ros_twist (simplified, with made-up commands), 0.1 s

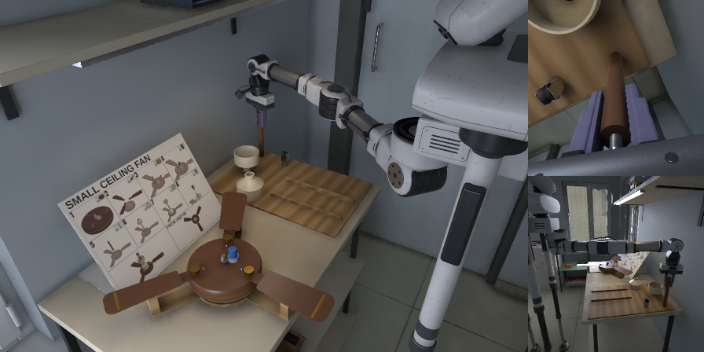R 882 -314 955, 0 0 -100, 97 -26 0, 21. Base. Camera 102 836 1624, 46 -69 -55, -84 -54 -2

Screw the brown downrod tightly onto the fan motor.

twist: {linear: {x: -0.007, y: 0.002, z: 0.125}, angular: {x: 0.00, y: 0.00, z: 0.00}}
gripper: {position: 0.000}
cmd_vel: {linear: {x: 0.000, y: 0.000}, angular: {z: 0.00}}
